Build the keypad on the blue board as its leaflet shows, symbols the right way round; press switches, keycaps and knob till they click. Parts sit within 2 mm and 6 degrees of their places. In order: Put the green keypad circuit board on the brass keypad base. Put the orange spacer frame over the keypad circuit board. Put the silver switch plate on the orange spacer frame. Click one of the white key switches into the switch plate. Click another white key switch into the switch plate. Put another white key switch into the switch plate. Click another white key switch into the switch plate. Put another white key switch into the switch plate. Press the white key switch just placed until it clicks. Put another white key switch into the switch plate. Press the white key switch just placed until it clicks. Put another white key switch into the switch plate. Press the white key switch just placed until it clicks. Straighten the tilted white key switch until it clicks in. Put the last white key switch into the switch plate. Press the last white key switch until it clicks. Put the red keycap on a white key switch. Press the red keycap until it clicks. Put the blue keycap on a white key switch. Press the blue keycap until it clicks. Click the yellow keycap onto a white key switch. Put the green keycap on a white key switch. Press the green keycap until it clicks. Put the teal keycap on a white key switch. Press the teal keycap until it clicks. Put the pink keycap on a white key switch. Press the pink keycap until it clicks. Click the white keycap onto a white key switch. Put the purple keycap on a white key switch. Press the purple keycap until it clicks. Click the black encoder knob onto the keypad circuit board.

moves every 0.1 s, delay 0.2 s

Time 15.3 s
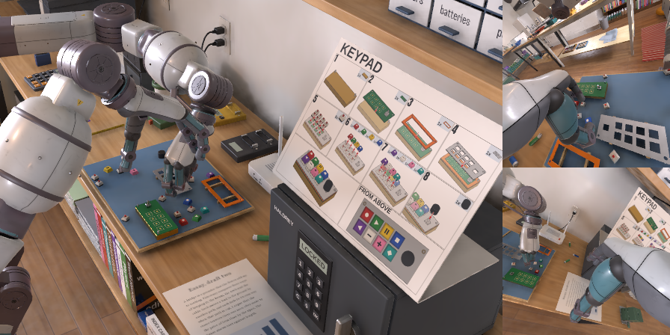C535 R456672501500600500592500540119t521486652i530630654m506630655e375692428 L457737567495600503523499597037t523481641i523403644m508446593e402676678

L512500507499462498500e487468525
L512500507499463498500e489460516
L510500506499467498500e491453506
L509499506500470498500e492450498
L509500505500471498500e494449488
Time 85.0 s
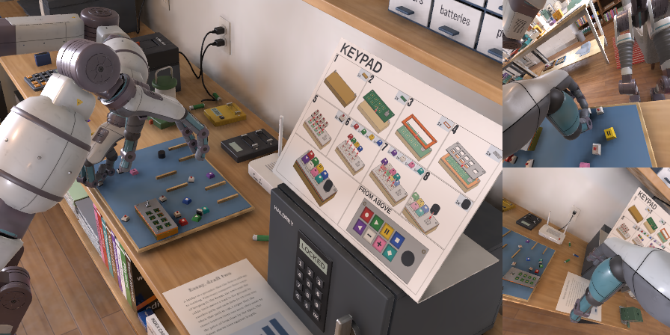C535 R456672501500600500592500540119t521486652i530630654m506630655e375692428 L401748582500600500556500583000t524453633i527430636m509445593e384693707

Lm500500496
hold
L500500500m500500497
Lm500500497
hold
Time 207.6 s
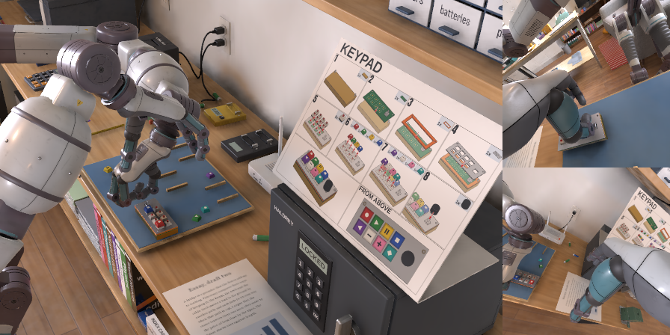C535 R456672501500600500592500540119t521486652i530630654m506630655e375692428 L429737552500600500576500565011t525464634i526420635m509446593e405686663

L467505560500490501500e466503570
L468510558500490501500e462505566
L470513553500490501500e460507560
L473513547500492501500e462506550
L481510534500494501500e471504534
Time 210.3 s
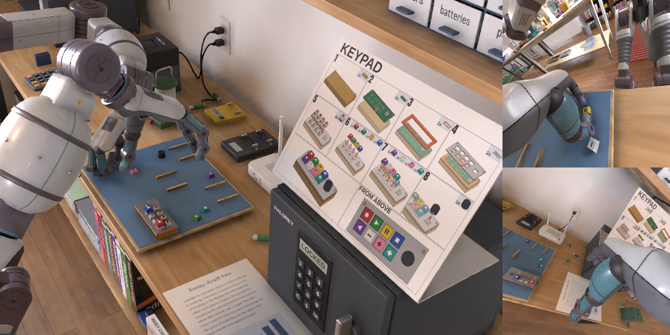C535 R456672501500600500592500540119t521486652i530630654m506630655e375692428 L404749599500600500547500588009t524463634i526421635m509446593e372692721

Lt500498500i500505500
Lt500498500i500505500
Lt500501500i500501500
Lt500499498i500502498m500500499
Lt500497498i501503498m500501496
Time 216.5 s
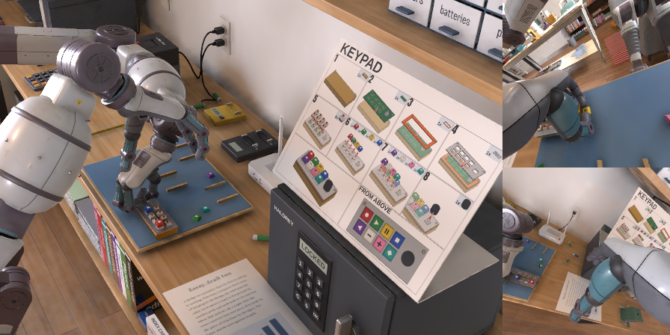C535 R456672501500600500592500540119t521486652i530630654m506630655e375692428 L430749559500600500569500572005t524460633i527424635m509446592e401694675

Lt499498500i500504500
Lt500501500i500501500
Lt500499499i500502499m500500497
Li501503498m500501496
L500499500t501497499i501504499
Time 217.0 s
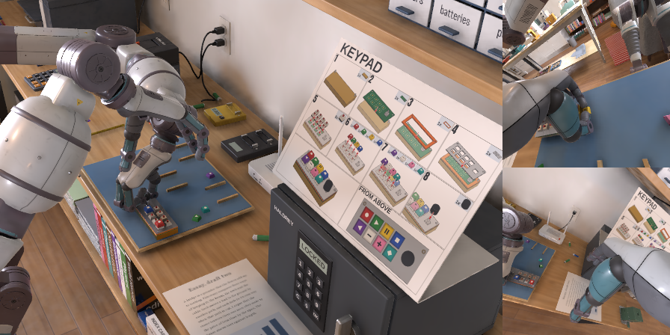C535 R456672501500600500592500540119t521486652i530630654m506630655e375692428 L430749559500600500569500572002t524459633i527427635m509446592e401694675

L500497500i501504499m500500496
L500496500m500500496
L500494500t500496498i500504498m500500496
L500491500m500500496
L501488500
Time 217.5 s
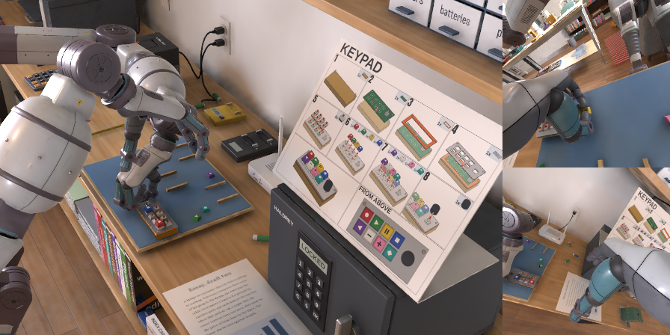C535 R456672501500600500592500540119t521486652i530630654m506630655e375692428 L430748560500600500569500572002t524459633i527428636m509446586e401693675

L501486499m500499497
L502486495501501500500e504488494
L506486490501502500500e507486486
L511487482501504499500
L515490475502506498500
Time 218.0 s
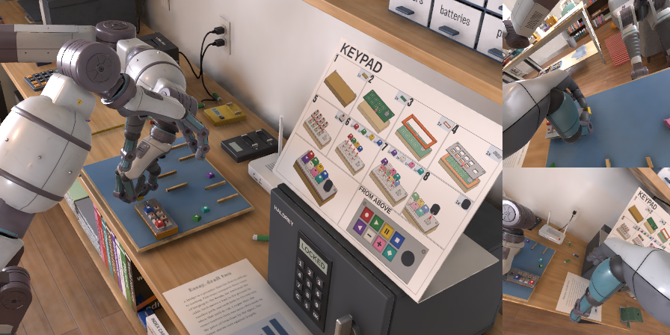C535 R456672501500600500592500540119t521486652i530630654m506630655e375692428 L431741558501600501570499572002t524459633i527428636m509445581e402690674

L517495471503507497500
L517500472502507497500e509491460
L513502478502505497500
L508503486501503498500
L504503493
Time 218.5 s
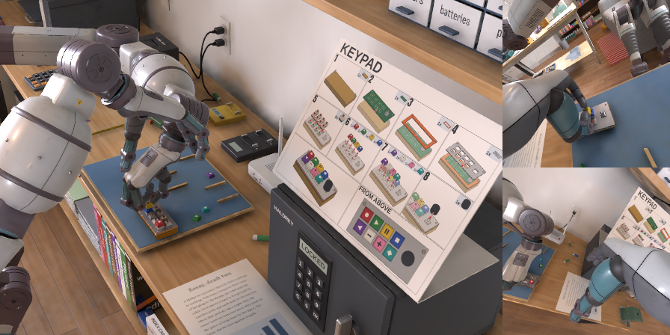C535 R456672501500600500592500540119t521486652i530630654m506630655e375692428 L439738545504600504577495563002t524459633i527428636m509445581e407685656

L502501498500501499500
hold
hold
hold
L500501499501499500500
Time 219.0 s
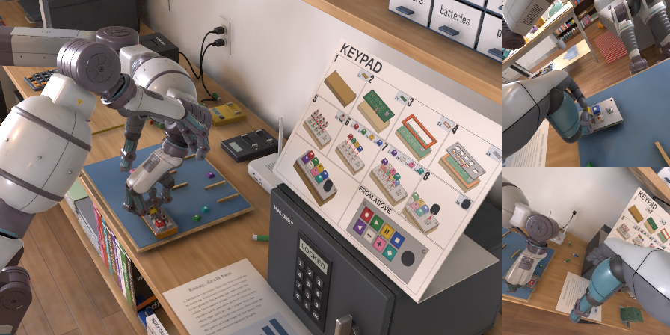C535 R456672501500600500592500540119t521486652i530630654m506630655e375692428 L441739542505600504579493561002t524459633i527428636m509445581e408684649

L500502499502499500500
L500504499502500500500
L500505499
L500505499
L500504500
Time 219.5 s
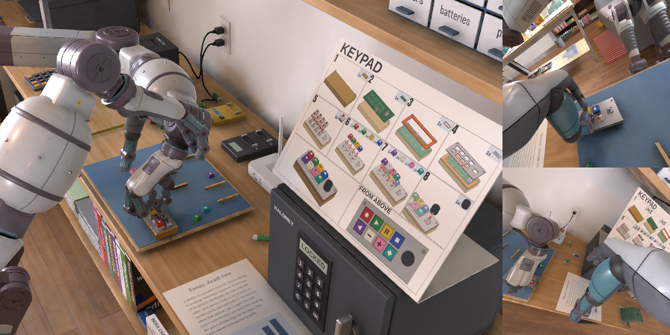C535 R456672501500600500592500540119t521486652i530630654m506630655e375692428 L441740542506600507578492562002t524459633i527428636m509445581e408684648

L500503501
L500503500
hold
hold
L500501501
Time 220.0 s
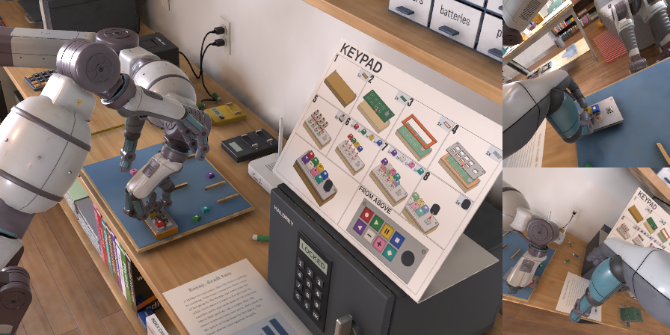C535 R456672501500600500592500540119t521486652i530630654m506630655e375692428 L441741542506600507578492562002t524459633i527429635m509445581e408685648

L500499501
L500497500
L500495500
L500494500
L500495500
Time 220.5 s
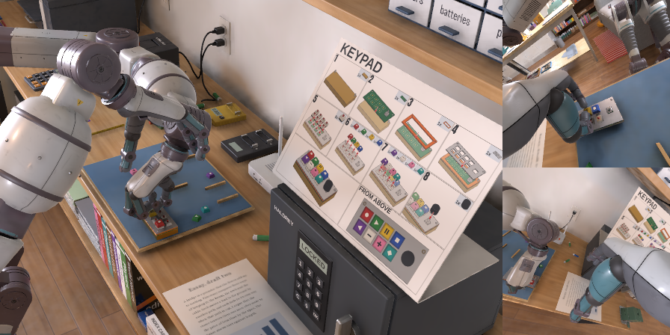C535 R456672501500600500592500540119t521486652i530630654m506630655e375692428 L441740542506600507578492562002t524459633i527429635m509445581e408685648

hold
hold
hold
L500501500502500500500
L500502499503500499500e501493496
L500503498503500498500
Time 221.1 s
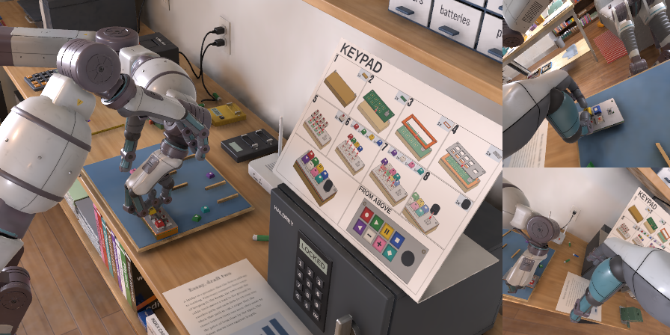C535 R456672501500600500592500540119t521486652i530630654m506630655e375692428 L441739542506600508578491562002t524459633i527429635m509445581e408684648

L500503499502499498500
L499504499
L500505500
L500505500
L500503500t500498500
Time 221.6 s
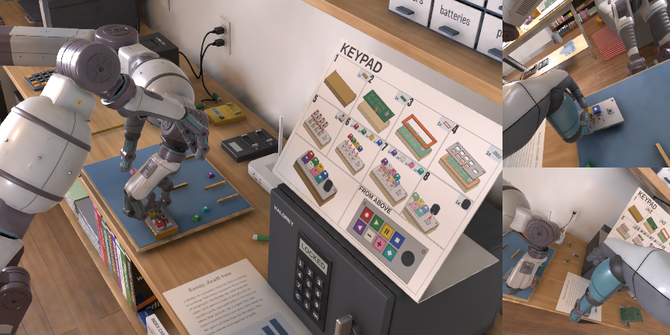C535 R456672501500600500592500540119t521486652i530630654m506630655e375692428 L440741541508599511578487562001t524459632i527429635m509445581e409682647

hold
hold
Li500502500
Li500501500
Lt500503501i499496500m500500505
L500501500t500506502i499492501m500501509
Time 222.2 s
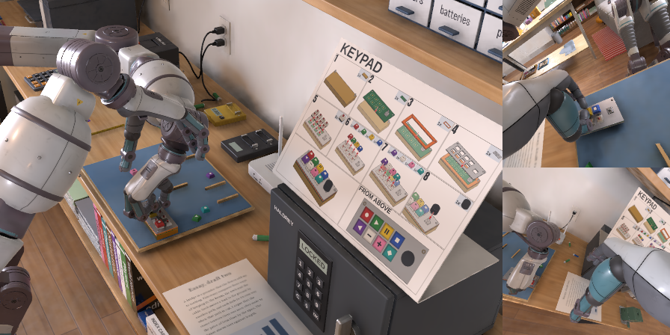C535 R456672501500600500592500540119t521486652i530630654m506630655e375692428 L440741541508599511578487562000t524455631i527431634m509445581e409683647

L500499500t500507502i499490501m500501510
L500498501t500508503m500500507
L501498501t500506502
L500497500t500504501
L498496499499500501500t500501500
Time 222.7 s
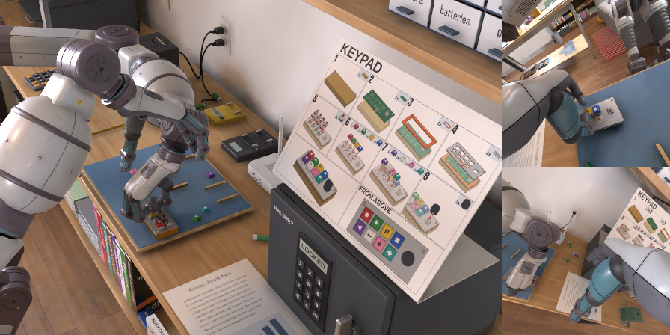C535 R456672501500600500592500540119t521486652i530630654m506630655e375692428 L440741542508599511578487562009t524463633i526421635m509446592e409683647

L496496497497500503500t500499499
L494497496494500505500t500498499
L493498497493500505500
L494499498494500504500t500499500
L496499498496500502500e499504504
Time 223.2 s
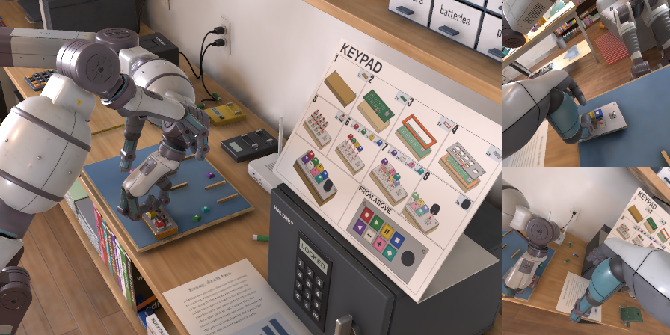C535 R456672501500600500592500540119t521486652i530630654m506630655e375692428 L438739540503600505578495562010t524464633i526420635m509446593e408685648

hold
hold
L500501500
hold
hold
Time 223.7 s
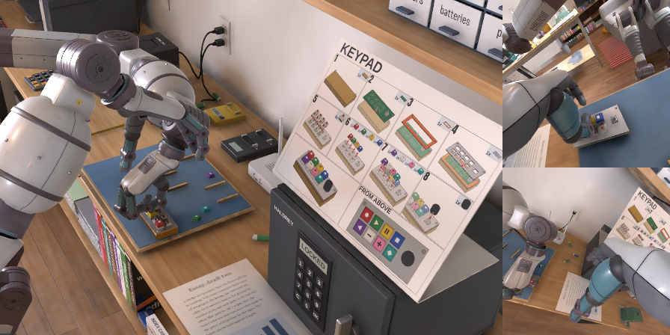C535 R456672501500600500592500540119t521486652i530630654m506630655e375692428 L437738539500600500578500563010t524463633i526420635m509446593e408687650

L502500501502500499500
L503501502503500498500
L505502502505501496500
L507502503507501495500
L507502503506500496500
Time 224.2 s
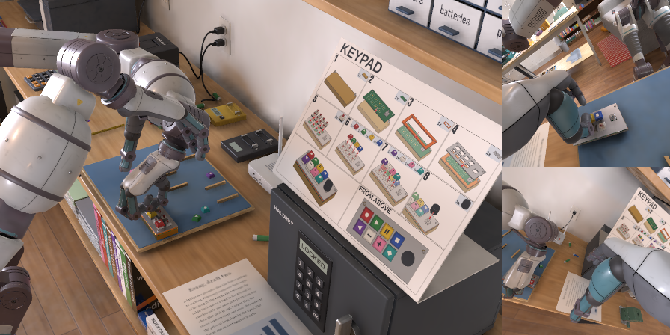C535 R456672501500600500592500540119t521486652i530630654m506630655e375692428 L438739540503600504578495562010t524463633i526420635m509446593e408686648

L504502503504500498500
L502503502502500499500
L501504500
L500504500
L500503500
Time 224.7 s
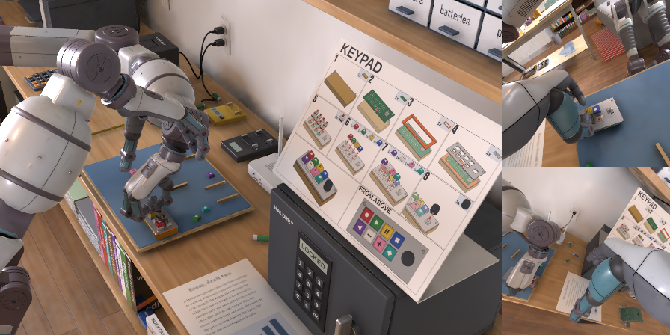C535 R456672501500600500592500540119t521486652i530630654m506630655e375692428 L440740542507599511578488561010t524463633i526420635m509446593e409683646

L500502500
hold
L500501500
hold
hold
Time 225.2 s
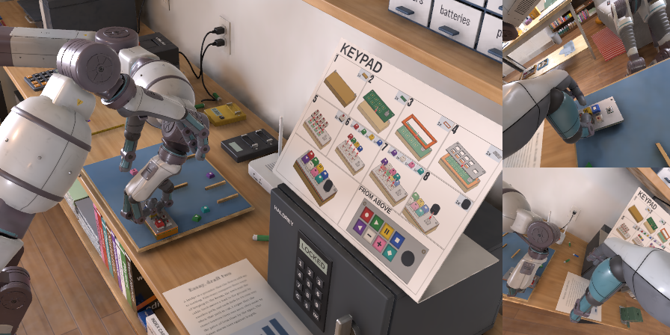C535 R456672501500600500592500540119t521486652i530630654m506630655e375692428 L441742541507599511578488561010t524463633i526420635m509446593e409684646

hold
Lt500497500i500503500
Lt500496500i500505500
Lt500496500
Lt500502500i500505500
Li500505500
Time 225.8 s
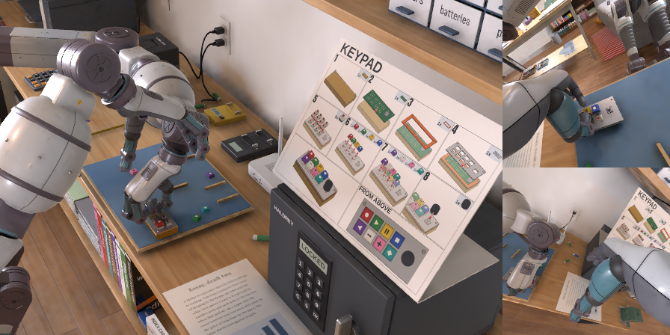C535 R456672501500600500592500540119t521486652i530630654m506630655e375692428 L441742542507599511578488561006t524461633i526424635m509446593e409684646

Li500505500
Li500505500
Li500505500
Lt500498500i500501500
Lt500496499i500502498m500500499
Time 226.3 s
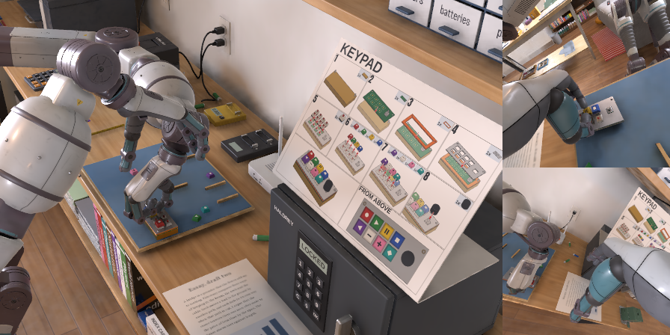C535 R456672501500600500592500540119t521486652i530630654m506630655e375692428 L440742541507599511578488561005t524463633i527430636m509446593e409684646

Lt501494498i501503497m500501496
hold
Lt501494498i501505498m500500496
Lm500500496
Lm500500496
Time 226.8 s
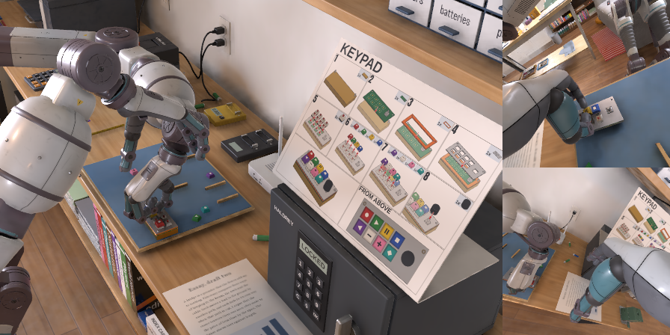C535 R456672501500600500592500540119t521486652i530630654m506630655e375692428 L441742541507599511578488561004t524462633i527430636m509447589e409684646

hold
Lm500500496
L500500500500505500500e501496495
L499500500500513500500e501496489
L499500500500514500500m500499498
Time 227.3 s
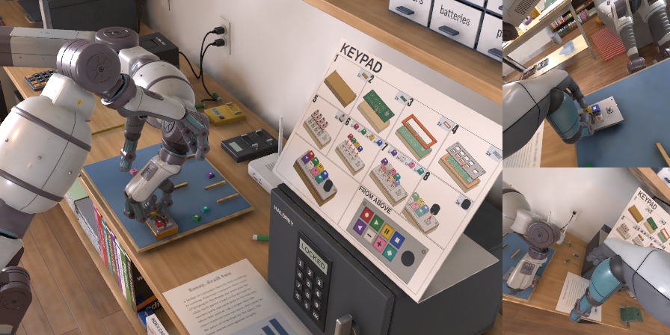C535 R456672501500600500592500540119t521486652i530630654m506630655e375692428 L441742541507599511578488561004t524462634i527430636m509446583e409684646

L499501500500508500500
hold
hold
L500500500
Lt500497499i500502499
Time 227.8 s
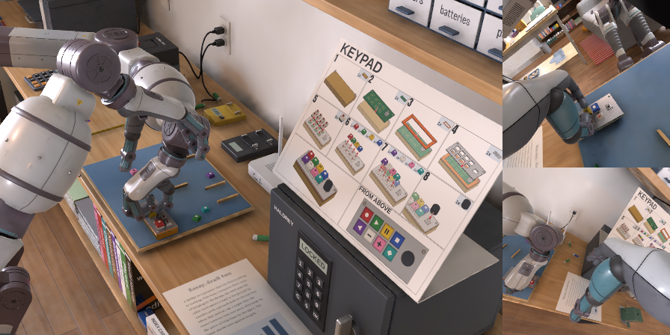C535 R456672501500600500592500540119t521486652i530630654m506630655e375692428 L440742541509599509587488548004t524462634i527430636m509445581e409683643

Lt499500500i500501500
L500499500t500501500i500499500
L500497500
L500497500t501502500i500498500
L500497500t500503500i499494500m500501505
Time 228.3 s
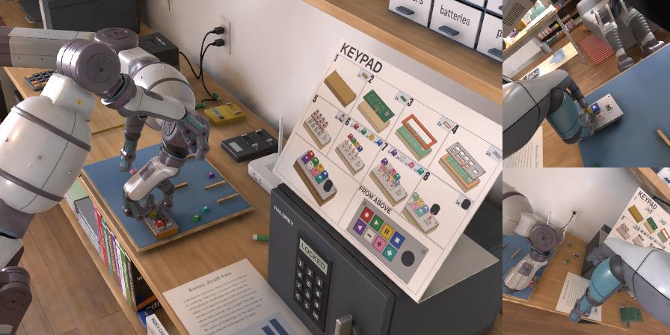C535 R456672501500600500592500540119t521486652i530630654m506630655e375692428 L440741541509599509587488548005t524463634i527430636m509445581e409683642

L500497500t500504500i499491499m500500507
L499496500499500501500t500502500i499493499m500500508
L496496499497500503500t500499499m500500507
L493497497494500505500t500497500
L492498497494500506500t500497500
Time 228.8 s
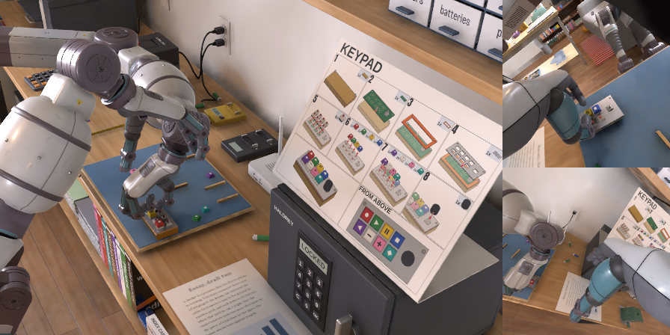C535 R456672501500600500592500540119t521486652i530630654m506630655e375692428 L440739541508599508587489548012t524466634i526421635m509446589e409682643

L494499498495500505500m500499501
L497499499497500503500
hold
hold
hold
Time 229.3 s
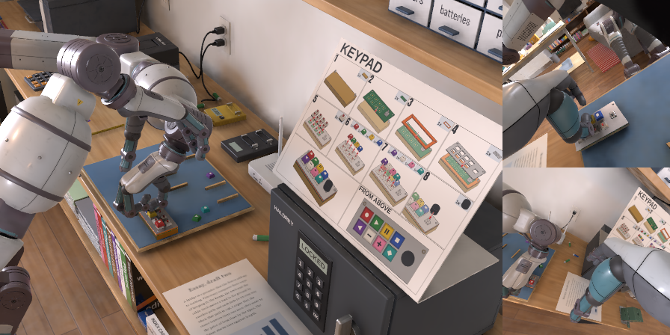C535 R456672501500600500592500540119t521486652i530630654m506630655e375692428 L436738540500600500587500549010t524463633i526420635m509445592e408688645

L500504500
L500506500
L500507500e500501500
L499507499
L499508500
L500509500
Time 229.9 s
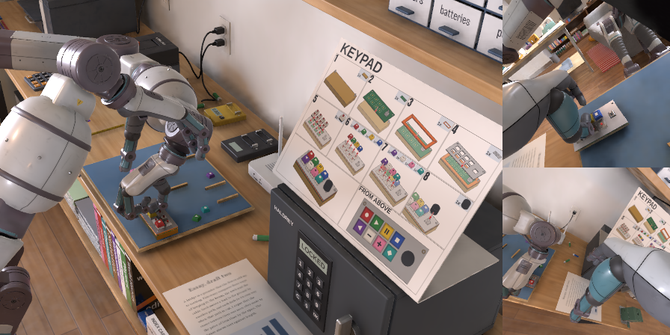C535 R456672501500600500592500540119t521486652i530630654m506630655e375692428 L436740540500600500587500549009t524463633i526420635m509445592e408688645

hold
L499508499
hold
hold
L499503499t501501503i500499500
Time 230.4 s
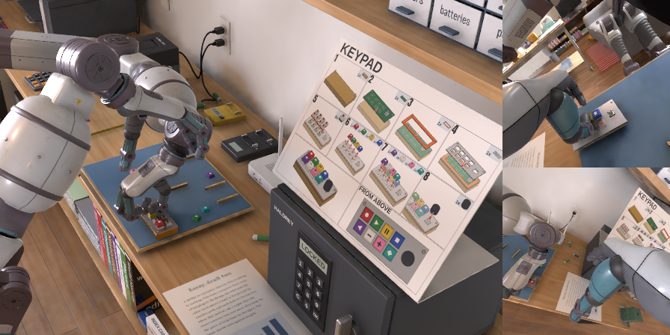C535 R455671501500600500592500540119t521486652i530630654m506630655e375692428 L437741540501600500587499549009t524463631i526420635m509445592e408688645

L499500499
L500497499t501501504
L500495500t500501503
L504495501500497501500e500495503
L509496502500492500500t500500499
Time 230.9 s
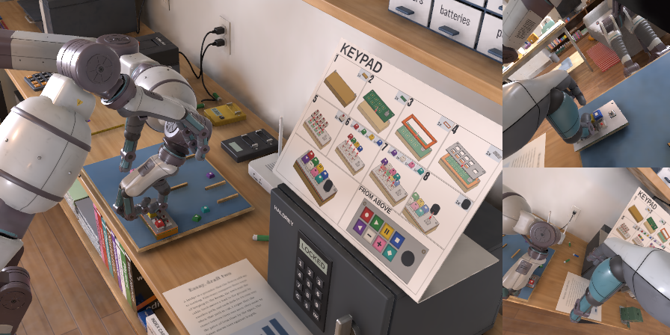C535 R456672501500600500592500540119t521486652i530630654m506630655e375692427 L436740540500600501587499549010t525463634i526420635m509445592e408688645

L517496504500485500500t500500498
L525495505499478500500
L534497507499471500500e498498519
L540501508500466500500e497496521
L542505509500463499500e497496523
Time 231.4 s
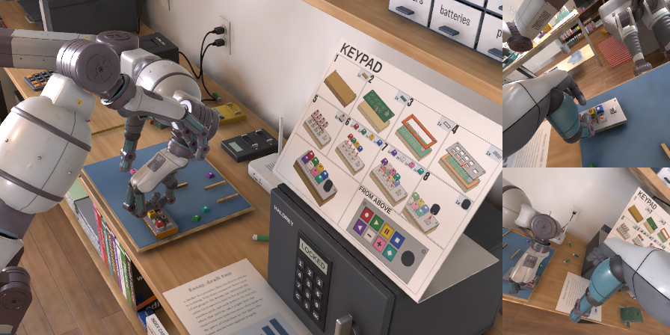C535 R456672501500600500592500540119t521486652i530630654m506630655e375692428 L443738541500600500575500566011t525464634i526419635m509445592e408687649

L542509509500464499500e496497522
L537511508499468499500e497499517
L530511506499474499500e496498515
L520509505499482499500
L512506503499489498500
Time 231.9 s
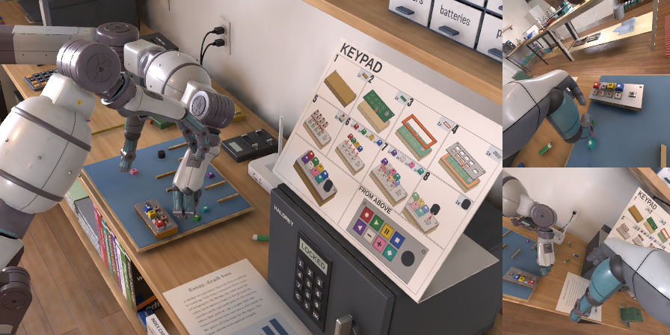C535 R456672501500600500592500540119t521486652i530630654m506630655e375692428 L465741545499600501521499598011t524464634i526419635m509445592e407685658

L505503501500495498500
hold
hold
hold
L499500501
